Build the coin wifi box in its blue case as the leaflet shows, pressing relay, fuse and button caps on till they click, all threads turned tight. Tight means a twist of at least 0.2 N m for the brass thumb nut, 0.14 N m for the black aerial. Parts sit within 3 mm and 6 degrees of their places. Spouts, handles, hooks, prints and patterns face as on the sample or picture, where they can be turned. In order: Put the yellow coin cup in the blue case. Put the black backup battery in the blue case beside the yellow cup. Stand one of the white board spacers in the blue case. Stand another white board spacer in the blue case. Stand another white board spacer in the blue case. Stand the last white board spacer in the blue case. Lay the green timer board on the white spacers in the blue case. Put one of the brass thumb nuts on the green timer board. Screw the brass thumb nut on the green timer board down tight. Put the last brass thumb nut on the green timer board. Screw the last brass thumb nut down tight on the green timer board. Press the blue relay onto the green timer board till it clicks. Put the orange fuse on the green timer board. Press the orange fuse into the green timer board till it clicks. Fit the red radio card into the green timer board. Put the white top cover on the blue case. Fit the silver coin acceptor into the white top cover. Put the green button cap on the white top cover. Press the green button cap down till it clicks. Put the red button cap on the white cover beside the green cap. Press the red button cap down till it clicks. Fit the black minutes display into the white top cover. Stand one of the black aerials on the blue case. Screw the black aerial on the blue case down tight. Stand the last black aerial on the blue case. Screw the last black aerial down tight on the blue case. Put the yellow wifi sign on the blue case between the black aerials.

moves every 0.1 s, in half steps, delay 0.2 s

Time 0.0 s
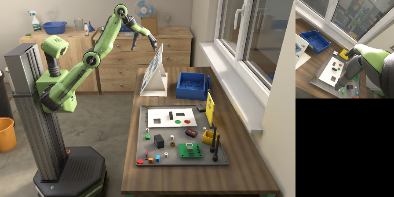C530 R495602562500600500600500501096t515488623i521606624m504606625r487607622e427610549

hold
R500496500
R500490500500502498500
R501484494501504496500
R500486482503506497500
R509496457510512500500
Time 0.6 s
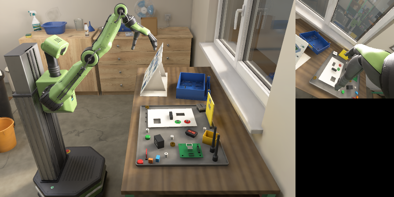C530 R495600561501600500600499500096t515488623i521606624m504606625r487607622e425608549

R521510428517522502500
R528524407522528507500e519516447
R527532402522530507500e522520442
R523536404522530507500
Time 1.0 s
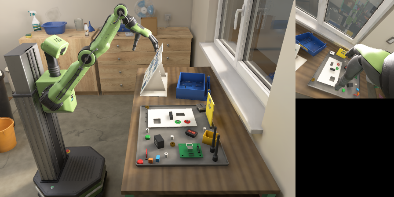C530 R498601551501600509599500488096t515488623i521606624m504606625r487607622e423605544

R520540407523530509500
R518542408521528510500
R516546408521528510500
R514550409519530510500
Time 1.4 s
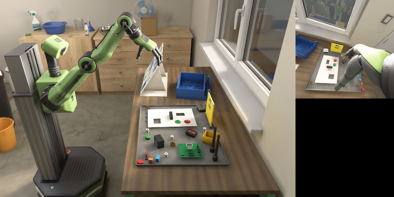C530 R502608531498597526594510468096t515488623i521606624m504606625r487607622e427609532

R512554409519532510500
R510558409519532510500
R504558411517530511500
R499558412517530511500
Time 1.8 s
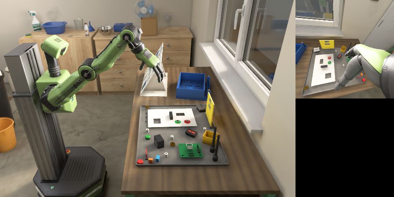C530 R505619513499592540584523451096t515488623i521606624m504606625r487607622e429614521

R499562412517532511500
R495564415515532511500
R492562420513530511500
R490556430510528510500
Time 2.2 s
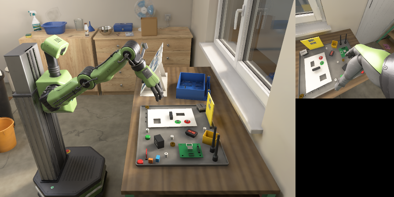C530 R505631494502586551569536437096t515488623i521606624m504606625r487607622e430621510

R491546441510524508500
R491538451508520506500
R490536457506518507500
R493526471503512505500
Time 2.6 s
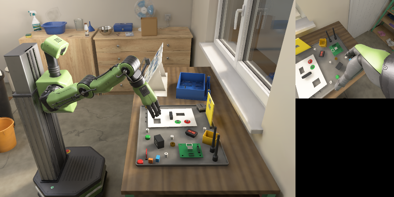C530 R503642480507582557553546429096t515488623i521606624m504606625r487607622e431628502

R497512486
R498500498
hold
R500500502500500500500
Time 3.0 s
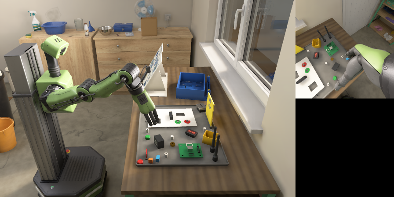C530 R502647475509581559547549426096t515488623i521606624m504606625r487607622e430631498

hold
Ri501500500r500489501
Ri502500500m501500500r500458494
Ri502500500m502500500r502437467
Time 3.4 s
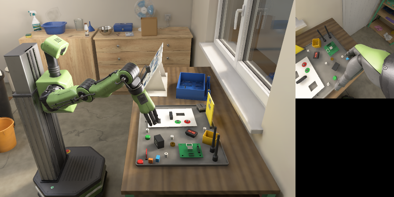C530 R502647475508581559547549426096t515488623i521606624m504606625r487606622e430631498

Rm502500500r503449447
Rr502478457
Rr501496479
R500500500r500499493
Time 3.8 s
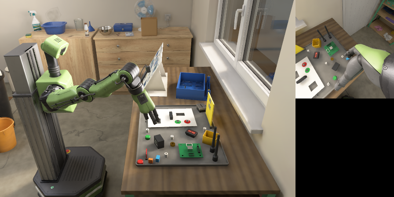C530 R502647475508581559547549426096t515488623i523606624m506606625r490540580e431631498

Rr500500495
R500496500
R500488500e500488500
R500476500e500476500
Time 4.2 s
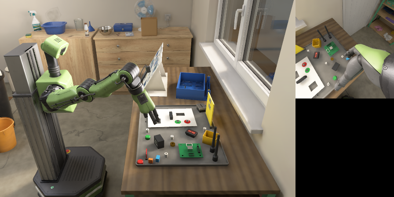C530 R502647475508581559547549426096t515488623i523606624m506606625r490540567e431631498

R500464500e500464500
R500456500e500458500
R500446500e500452500
R500444500e498450500
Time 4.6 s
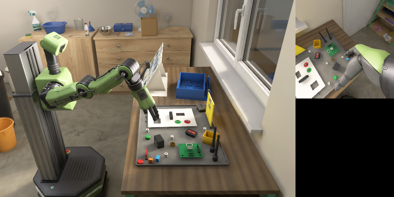C530 R502641475509581559547549426096t515488623i523606624m506606625r490540566e430627498

R502446500e498452500
R502450500e500452500
R502452500e500454500
R502454500e500454500
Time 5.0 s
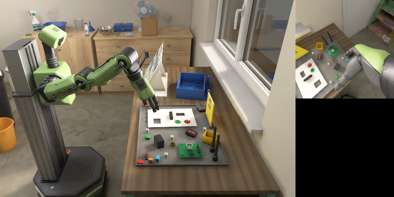C530 R502630475509581558547548426096t515488623i523606624m506606625r490540566e430617498

R502450500e500454500
R502450500e500454500
R502450500e500452500
R502454500e500454500
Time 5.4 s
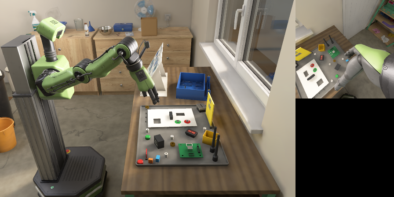C530 R502620475509581558547548426096t515488623i523606624m506606625r490540566e430607498

R502454500e500454500
R502452500e500454500
R500450500e500452500
R500450500e500454500
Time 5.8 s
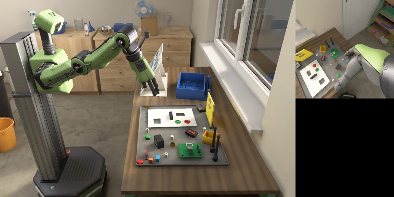C530 R502610475509581558547548426096t515488623i523606624m506606625r490540566e430597498

R502456500e500454500
R502466500e502458500
R502480500e500474500
R500492500
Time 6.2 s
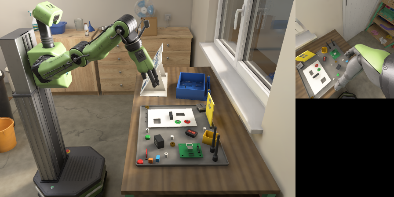C530 R502600475509581559547548426096t515488623i523606624m506606625r490540566e430587498

R500498500
hold
hold
hold
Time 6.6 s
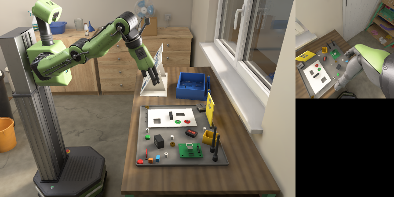C530 R502599475509581559547549426096t515488623i523606624m506606625r490540566e430583498

B500500495
B500500482
R498498498 B500500463
R495498495 B500500447
B500500440
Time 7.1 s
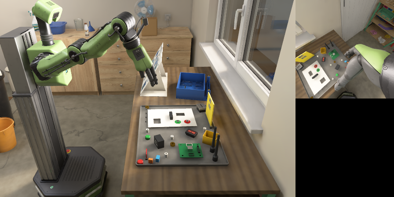C530 R499599471510581558544549425096t515488623i523606624m506606625r490540566e429583497

R497500497 B500500443
B500500455
B500500473
R504498505 B503500491
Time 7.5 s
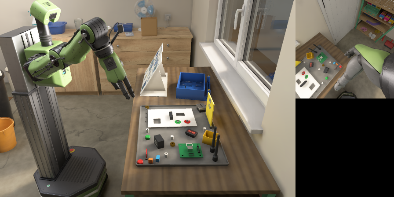C530 R478599446520580556531549419096t515488623i523606624m506606625r490540566e414583484

R507500505 B512500500
B526500502
B541500501
B553500500
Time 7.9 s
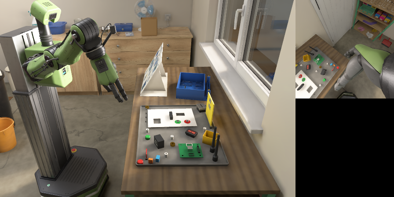C530 R477598442522580555529548418096t515488623i523606624m506606625r490540566e411583481

R506504499 B560500500
B562500500
B561500500
R498498501 B555500500
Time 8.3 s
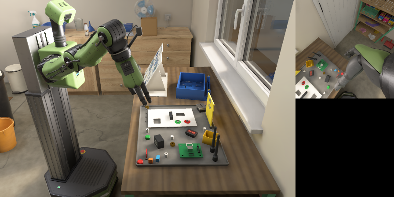C530 R500599437522581555529549418096t515488623i523606624m506606625r490540566e431583477

B547500500
B534500500
B520500500
B507500501
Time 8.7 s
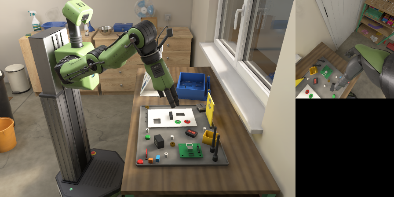C530 R522599433521581555529549418096t515488623i523606624m506606625r490540566e454583472

B500500508
B498500518
B499500529
R508502503 B500500539
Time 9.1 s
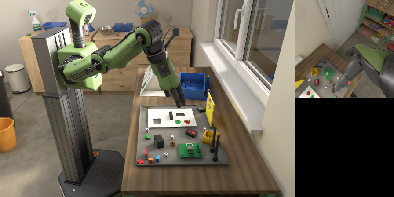C530 R525598434521580556530549418096t515488623i523606624m506606625r490540566e460583471

B501500548
R501498504 B500500556
R501498504 B500500563
B500500570
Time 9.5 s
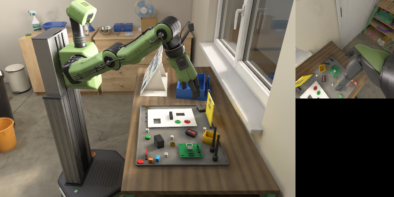C530 R541599450514580558540549422096t515488623i523606624m506606625r490540566e470583478

B500500575
B500500579
B500500582
R498498502 B500500584
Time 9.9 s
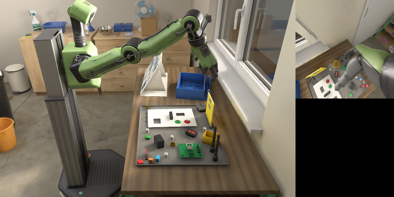C530 R563599483502581559555549432096t515488623i523606624m506606625r490540566e486583495

B500500583
B500500582
B500500580
B500500577
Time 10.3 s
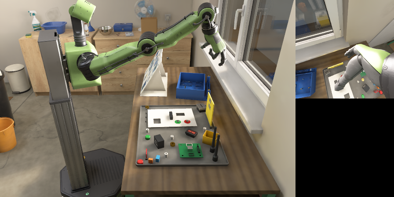C530 R579599526487581558570549447096t515488623i523606624m506606625r490540566e502583519

B500500571
B500500565
B500500558
B500500550
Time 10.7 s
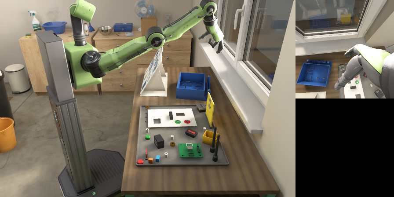C530 R584599567475581554579549464096t515488623i523606624m506606625r490540566e511583544

R501500498 B500500541
R500500496 B500500531
B500500521
R500498496 B500500511
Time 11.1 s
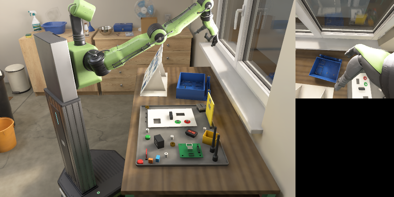C530 R582599593468581550584549475096t515488623i523606624m506606625r490540566e513583562

hold
hold
hold
R500500500
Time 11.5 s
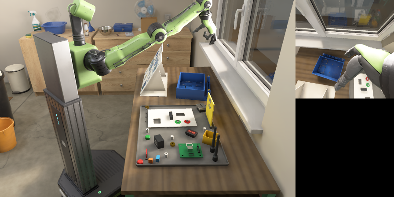C530 R582599598467581549584549477096t515488623i523606624m506606625r490540566e513583566

hold
hold
R507516483500508504500t500505501i500492501m500495500
R515532465500516507500t500512501i500485501m500488500
R523544451500520512500i501486501m500488500
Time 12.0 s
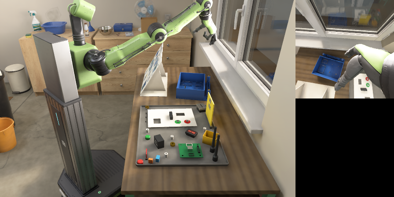C530 R582599598467580549584549477096t515488623i523605624m506606625r490540566e513583566

R524548447500522512500t500513500i501495500m500488500
R523554440497526512500t500506500i500496500m500495500
R523560432497530512500t500505500m500495500
R522566425496532514500t500507500
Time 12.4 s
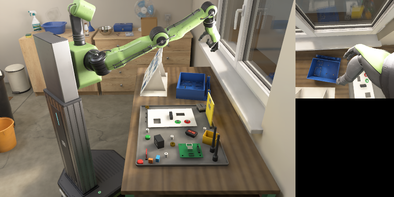C530 R586608588468578554576555465073t515503624i524591626m506591625r490540566e516587562

R518568420496534514500t501518499i500493500m500492499r500500498
R515566418495534513500t499500500i500499500m500499500r501500500
R512564419495534513500t500495500i500501500r500500501
R508564422493534512500r500500501
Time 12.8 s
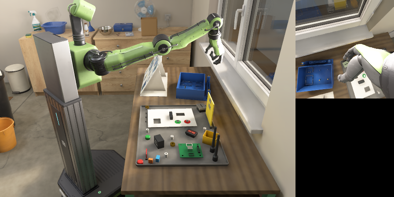C530 R591622572474576559559561447055t516515624i524585626m506585625r490540565e519596555

R505564420491534511500t500496500
R503562419491534511500
R499560418490534510500
R495558421490532510500
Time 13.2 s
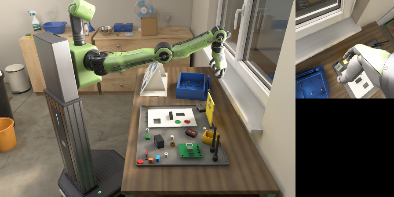C530 R593635555482577561538563432066t515507624i524587626m506588625r490540566e521604547

R493556420488532509500
R490554421486534508500
R488550421483534509500
R485550422483532509500
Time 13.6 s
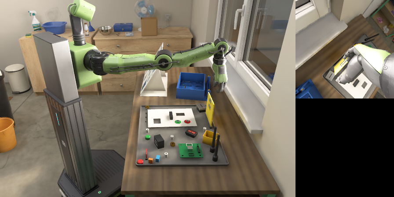C530 R593647538490581558516559421066t515506624i524587626m506588625r490540566e522611540

R482548423484530507500
R481546425483530506500
R479544428480530507500
R479544432478530506500
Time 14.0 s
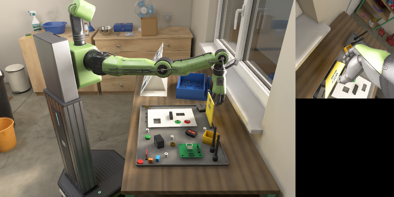C530 R590658521498587550493550413066t515506624i524587626m506588625r490540566e521618533

R480544435476528505500
R479544440474526506500
R478546446472524505500e489542482
R478552455470522504500
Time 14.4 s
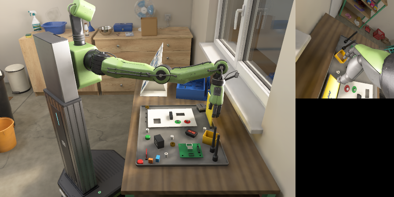C530 R586668506503594535473535410066t515506624i524587626m506588625r490540566e519625528

R477560464472518505500
R484560468481512505500
R489562475491506504500
R495554481497502501500
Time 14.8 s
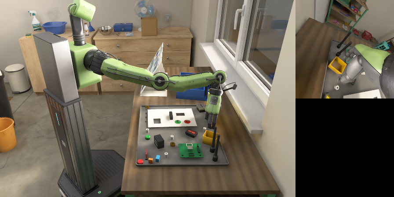C530 R582679496504599515459515410066t515506624i523587626m506588625r490540566e517634525

R498542487
R500522493
hold
hold
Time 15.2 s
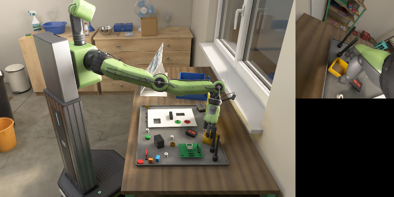C530 R580690492503599513457513411066t515506624i523587626m506588625r490540566e517637525

hold
hold
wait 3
R498506499498506499500
R498514496498512496500
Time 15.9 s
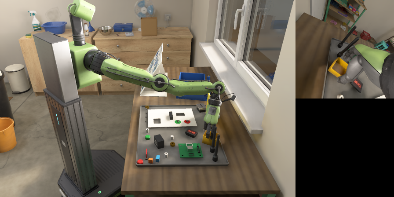C530 R580690492504599513457513411066t515506624i523587626m506588625r490540566e517637525

R498522496499514495500
R498528496500512496500
R498528499499506497500
R498524499499502497500t500505500i500497500m500496500
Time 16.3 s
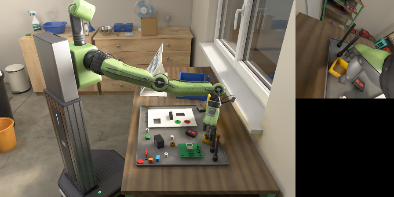C530 R580692491507599512452513413066t515506624i523587626m506588625r490540566e517637526

R500514500t500506500i500496500m500495500
Ri500496500m500495500
R500500500t500505500i500496500m500495500
Rt500504500i500496500m500495500
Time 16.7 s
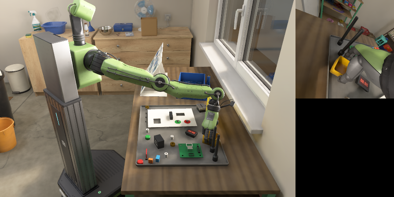C530 R580697491509599511449514415060t515510624i523585626m506585625r490540566e517637527

Rt500499500i500495500m500499500
Ri500495500m500501500
Rt500508499i500498499m500496499r500500499
Rt501518498i500495499m500492498r500500497
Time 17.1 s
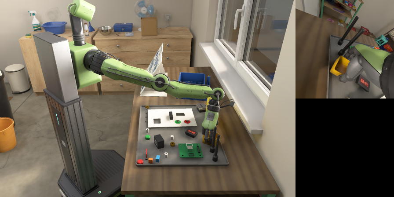C530 R580698491509599511450514415055t515511624i524580626m506581626r490540566e517637527

Rt502525497i499492499m500489498
R499494502t502522497i499490499r500500497
R499484502t501522497i499488499m500488498r500500497e500486500
R500472500m500487497e500470500
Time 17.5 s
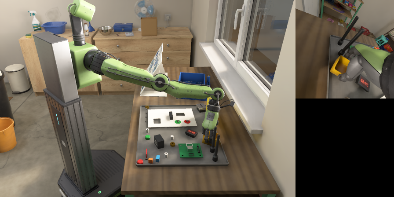C530 R580698491509599511450514415051t515514624i524581625m506581625r490540563e517637527

R498460499r500500497e500460500
R497452501e500458500
R499444502t501523496r500501497e499456497
R500448500e499456497
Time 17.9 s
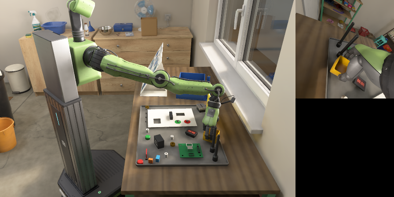C530 R580691491509599511449514415051t515514625i524580625m506580625r490540560e517632527

R498456499e500458500
R497458501r500501498e500458500
R499456502e500458500
R499454502e500458500
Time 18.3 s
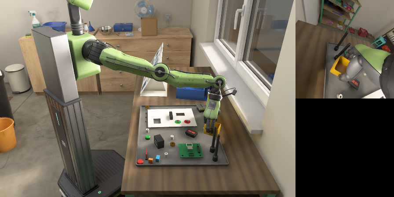C530 R580681491509599511449514415051t515514624i524580625m506580625r490541558e517623526

R499454502r500501499e500458500
R498458499e500458500
R498458499e500458500
R497456501e500458500
